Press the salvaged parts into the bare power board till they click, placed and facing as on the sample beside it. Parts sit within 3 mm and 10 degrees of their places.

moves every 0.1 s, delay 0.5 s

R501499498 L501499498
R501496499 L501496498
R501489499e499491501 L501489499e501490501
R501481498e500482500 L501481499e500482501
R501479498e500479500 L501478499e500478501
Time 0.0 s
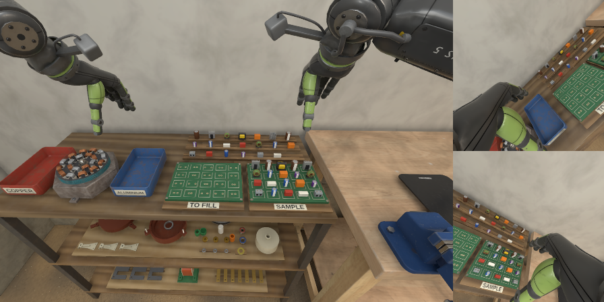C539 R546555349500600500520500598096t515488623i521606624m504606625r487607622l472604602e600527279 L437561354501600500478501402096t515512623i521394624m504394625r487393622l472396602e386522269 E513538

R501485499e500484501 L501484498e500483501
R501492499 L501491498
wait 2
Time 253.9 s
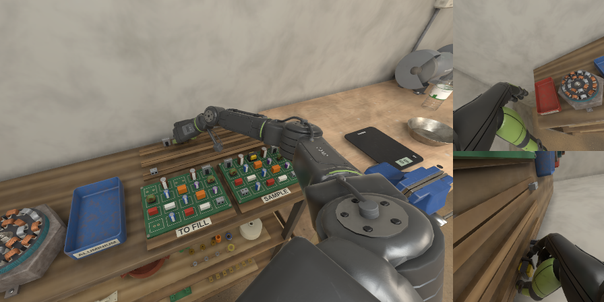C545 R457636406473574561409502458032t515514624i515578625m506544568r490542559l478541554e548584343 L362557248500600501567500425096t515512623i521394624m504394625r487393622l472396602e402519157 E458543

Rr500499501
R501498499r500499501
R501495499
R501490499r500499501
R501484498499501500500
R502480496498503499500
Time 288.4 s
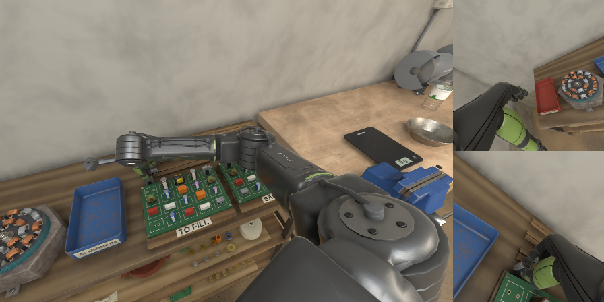C545 R437633354503600496465505594000t515538624i516557625m507545563r490543556l478541551e521588340 L362558248500600501567501425096t515512623i521394624m504394625r487393622l472396602e402520157 E458543

R502487499
hold
hold
hold
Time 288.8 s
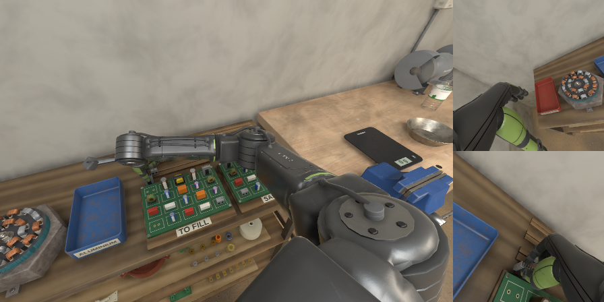C545 R437633354504600496465505594000t515538624i516557625m507545563r490543556l478541551e521588339 L362558248500600501567500425096t515512623i521394624m504394625r487393622l472396602e402519158 E458543

hold
hold
R501500499503500501500t506537480i508463477m500500499
R502501498505500503500t507540477i509461474
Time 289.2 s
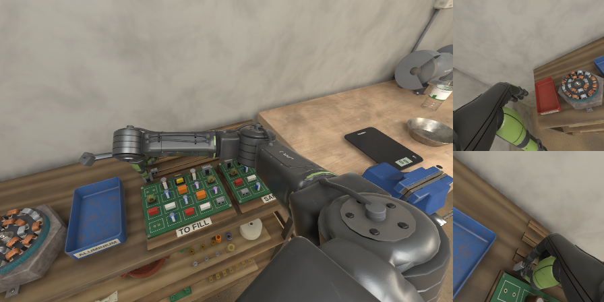C545 R437629354504600496465505594000t515538624i516557625m507545563r490543556l478541551e521586340 L362558248500600501567500425096t515512623i521394624m504394625r487393622l472396602e402520157 E458543

R502503498t507540476i509460473
R502504499501500501500e501499501
R501505499
R501505500
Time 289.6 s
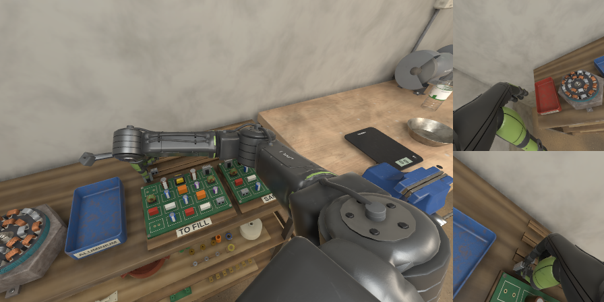C545 R437629354504600496465505594000t515538624i516557625m507545563r490543556l478541551e521586340 L362558248500600501567500425096t515512623i521394624m504394625r487393622l472396602e402519157 E458543

R501506500
R502506500
R502505500
R502506499
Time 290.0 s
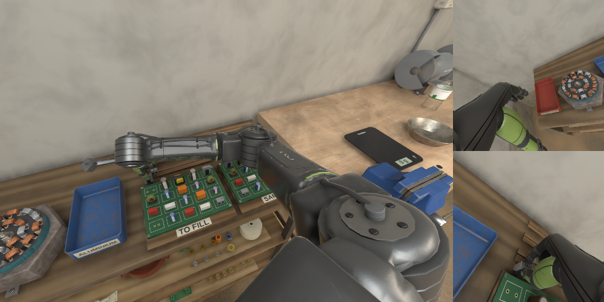C545 R437631353501600501465500594000t514538624i516557625m507545562r490543556l478541551e522587340 L362557248500600501567500425096t515512623i521394624m504394625r487393622l472396602e402519157 E458543

R502509500
R502511500
R502512500t508538478i510458472
R502509500t507539477i509459473
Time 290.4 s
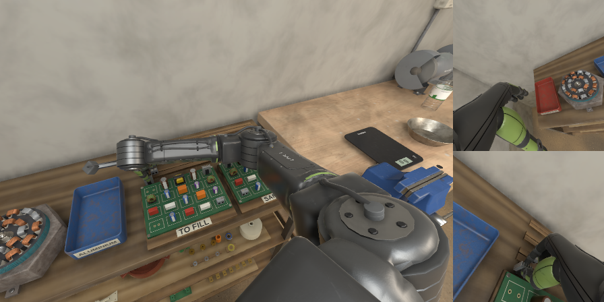C545 R437633353501600501465500594000t514539623i516557625m507545562r490543556l478541551e522587340 L362557248500600501567500425096t515512623i521394624m504394625r487393622l472396602e402519157 E458543

R503499499
R503489500
R502485501
R501488499
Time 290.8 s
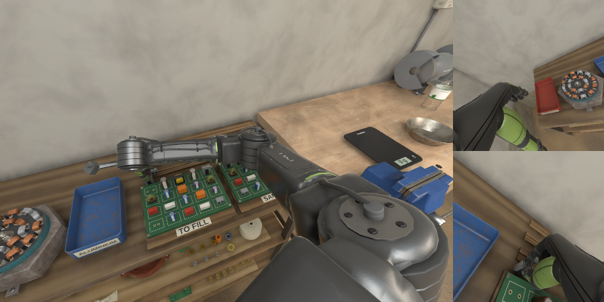C544 R436633354500600501465499594000t514540623i516559625m507545562r490543556l478541551e521588340 L362557248500600501567501425096t515512623i521394624m504394625r487393622l472396602e402519158 E458543

R502494498
hold
hold
hold
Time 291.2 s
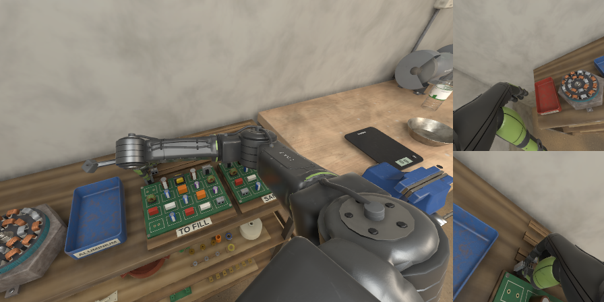C545 R437630353501600500465500594000t513541623i516559625m507545562r490543556l478541551e522587339 L362558248500600501567500425096t515512623i521394624m504394625r487393622l472396602e402519157 E458543

Rt512538477
hold
R501497499t513532483i507464480l500501500
R501494499t512526488i505471486
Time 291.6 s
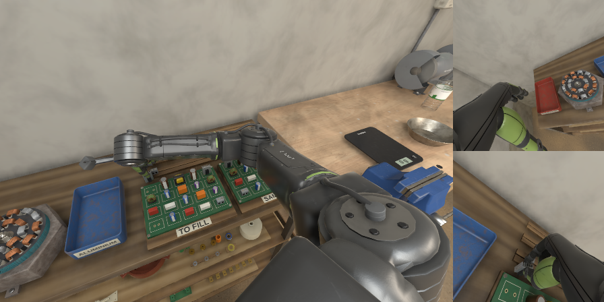C545 R437629353501600501465500594000t511541622i516558625m507545562r490543556l478541551e522586340 L362557248500600501567500425096t515512623i521394624m504394625r487393622l472396602e402519157 E458543

R501492500t512522490i504475488
R501492500t511520492i503478491
R502494500t510518493i503480492
Rt507517494i501482493
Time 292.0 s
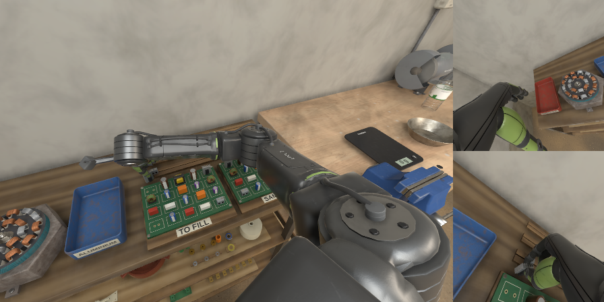C545 R437629353502600500465500594000t509541622i517558625m507545562r490543556l478541551e522586340 L362557248500600501567500425096t515512623i521394624m504394625r487393622l472396602e402519157 E458543

Rt506516494
Rt505516494i501484494
Rt504516494i503486494
R502500500502503501500t502515495i502486495
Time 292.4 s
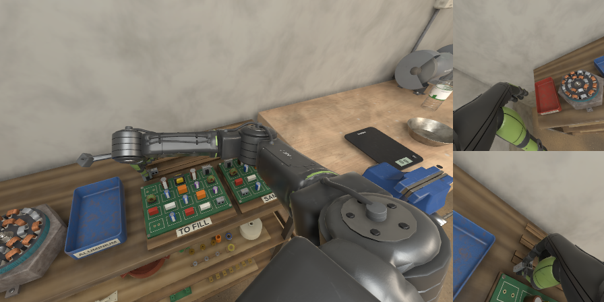C545 R437626353501600500465500594000t514540623i519558626m507545562r490543556l478542551e522585340 L362557248500600501567500425096t515512623i521394624m504394625r487393622l472396602e402519157 E458543

R502502499505509502500
R502504498506509502500
R502504499503505501500
R502503500t501514495
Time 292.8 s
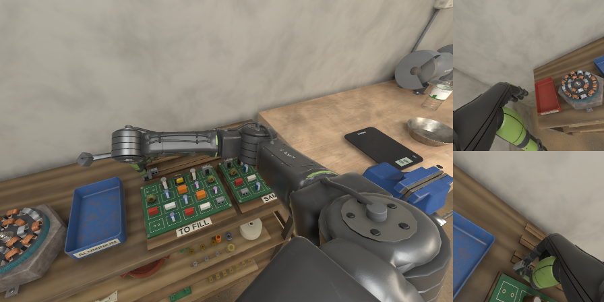C545 R437626353501600500465500594000t517538624i516558626m507545562r490543556l478542551e522585340 L362557248500600501567500425096t515512623i521394624m504394625r487393622l472396602e402519157 E458543

R502503500
R501503500
hold
hold
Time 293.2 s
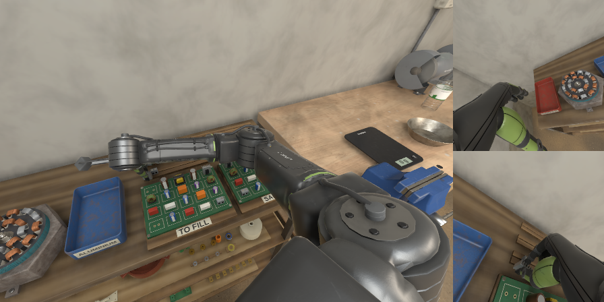C545 R438627353500600507474494596000t517538624i516559626m507545562r490543556l478542551e520587339 L362557248500600501567500425096t515512623i521394624m504394625r487393622l472396602e402519157 E458543

hold
R502495500
R502492500500499500500
R502494500500496500500t500514495e502494503
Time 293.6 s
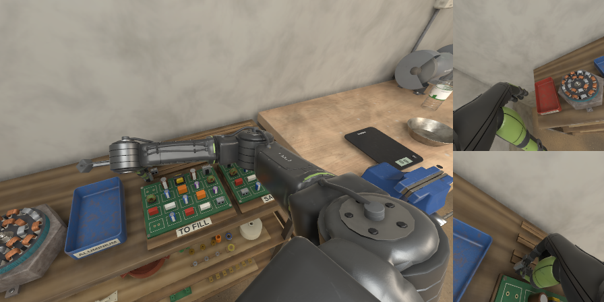C545 R437629353500600506475494597000t516538624i516559626m507545562r490543556l478542551e520588339 L362557248500600501567500425096t515512623i521394624m504394625r487393622l472396602e402519157 E458543

R501497500499493500500
R501498500498489500500
R501499500497486500500
R502499501498487500500
R502499501498491500500
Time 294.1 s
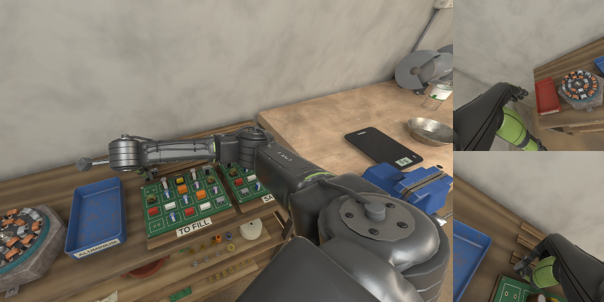C545 R438627353500600506474494596000t516538624i516559626m507545562r490543556l478542551e520587339 L362557248500600501567500425096t515512623i521394624m504394625r487393622l472396602e402519157 E458543

R501500500499495500500
R501502500
R501504500
R501504500
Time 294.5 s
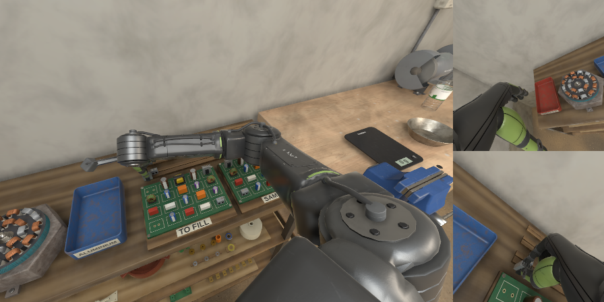C545 R438627353499600503458497591000t515539624i516559626m507545562r490543556l478542551e524585341 L362557248500600501567500425096t515512623i521394624m504394625r487393622l472396602e402519157 E458543

hold
hold
hold
R502500499500505501500t502523490i504477491m500500501r500500501l500499501
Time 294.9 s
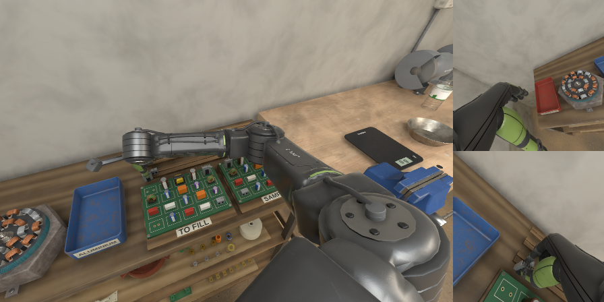C545 R437628353500600502452498588000t515539624i516559626m507545562r490543556l478542551e526585341 L362557248500600501567500425096t515512623i521394624m504394625r487393622l472396602e402519157 E458543

R502501499500510501500t504534482i507467482
R502503499500508501500t505534481i507466481
R501505499t507535481i505466481r500500499l501500500
R501506500t510534482
R501506500
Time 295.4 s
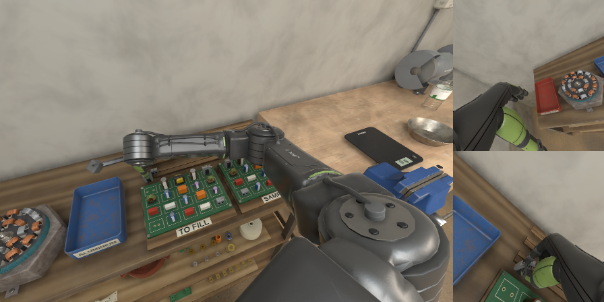C545 R437629353499600502452498588000t515539624i516559626m507545562r490543556l478542551e526586341 L362557248500600501567500425096t515512623i521394624m504394625r487393622l472396602e402519157 E458543

R502506500
R502508499
R502510499t514533482
R502512499
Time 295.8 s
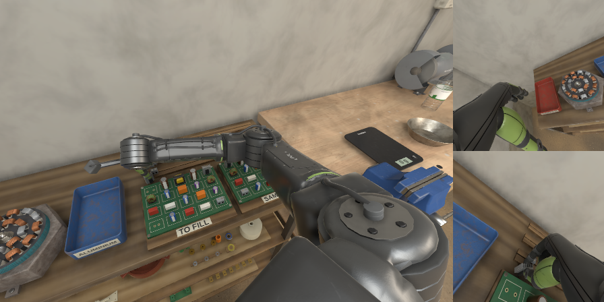C545 R438630353498600502461497592000t509540623i516557625m507545563r490543557l478541552e525588340 L362557248500600501567500425096t515512623i521394624m504394625r487393622l472396602e402519157 E458543

R502508500
R502507500
R502498500t516533482i506467482m500500499e500495502
R502490500
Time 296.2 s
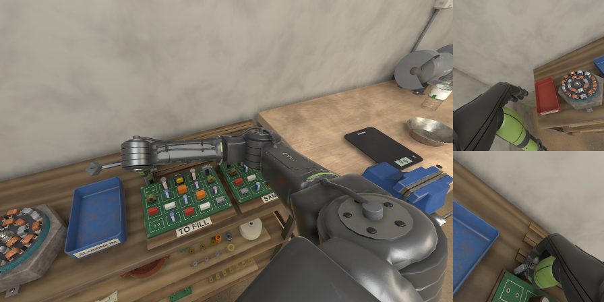C545 R437632354498600503461497592000t507541622i517557626m507545563r490543556l478541551e524588340 L362557248500600501567501425096t515512623i521394624m504394625r487393622l472396602e402519158 E458543

R501486500
R502487499
Rt516534481
hold
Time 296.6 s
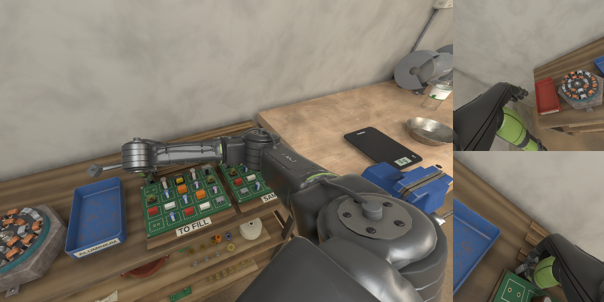C544 R437633354498600503461497592000t507541622i517557626m507545563r490543556l478541551e524589340 L362557248500600501567501425096t515512623i521394624m504394625r487393622l472396602e402519158 E458543

hold
hold
R501496500t515531483i506469484l500500499
R501492500t513527487i504474488
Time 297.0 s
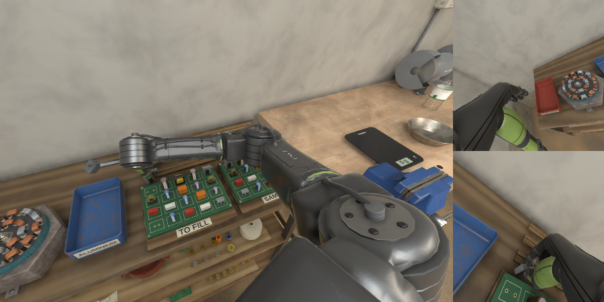C545 R438629353499600502461497592000t509541623i517557626m507545562r490543556l478541551e525586340 L362558248500600501567500425096t515512623i521394624m504394625r487393622l472396602e402519157 E458543

R501491500t511524489i504477490
R501492500t505522490i504480492
Rt500520492i503482493
Rt497518493i502483494
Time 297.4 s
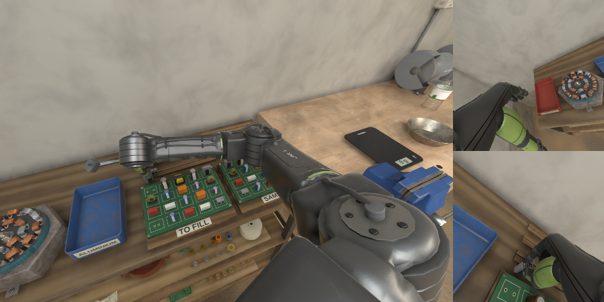C545 R438629353499600502461497592000t512540623i517558626m507545562r490543556l478541551e525586341 L362558248500600501567500425096t515512623i521394624m504394625r487393622l472396602e402519157 E458543

Rt497517493
Ri503484494
Rt498516494i503484494
R502499500500497500500t498515494
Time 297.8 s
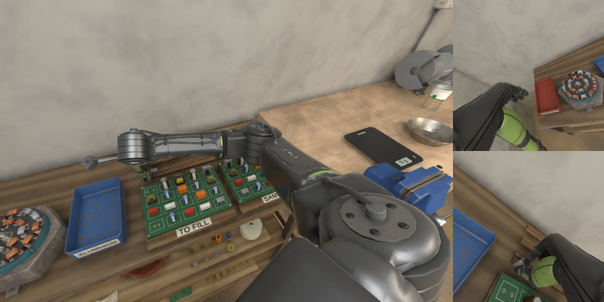C545 R438626353499600502461497592000t523539624i516558626m507545562r490543556l478541550e524585341 L362558248500600501567500425096t515512623i521394624m504394625r487393622l472396602e402519157 E458543

R502499500500494499500
R502500501500489499500
R502500501500485499500t499515494
R502501501500483499500i502485495
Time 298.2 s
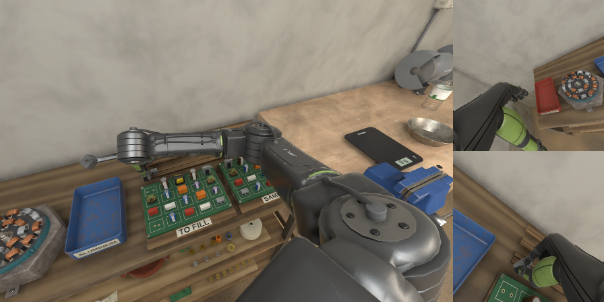C545 R438626353499600502461497592000t520540624i515559626m507545562r490543556l478541550e524585341 L362558248500600501567500425096t515512623i521394624m504394625r487393622l472396602e402519157 E458543

R502501501500482498500
R502501502500482498500t499515495
R501501502501484499500
R502500501501488499500
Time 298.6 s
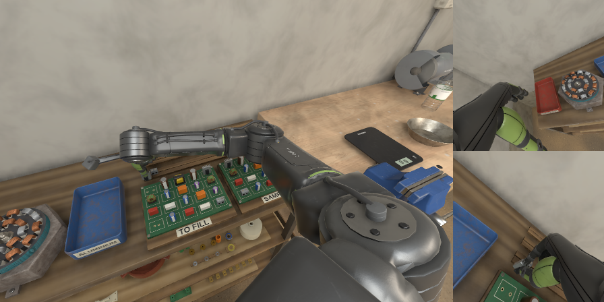C545 R438626353499600502453498588000t519539624i516559626m507545562r490543556l478541550e526585342 L362558248500600501567500425096t515512623i521394624m504394625r487393622l472396602e402519157 E458543

R502500500500492500500
R501500500500496500500
R501502500
R501503499t500514494i503484494
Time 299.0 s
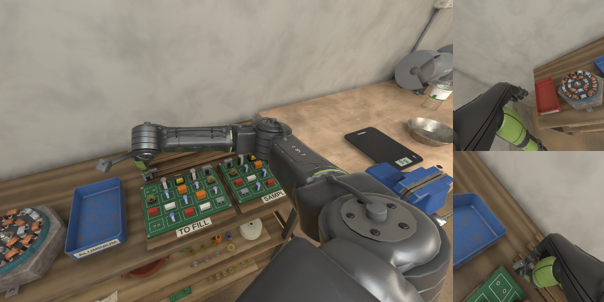C545 R438627354502600502431499573000t517539624i515559626m507545562r490543556l478541550e531583343 L362557248500600501567500425096t515512623i521394624m504394625r487393622l472396602e402519157 E458543

R501504500
R501502500e500498501
hold
R502498500
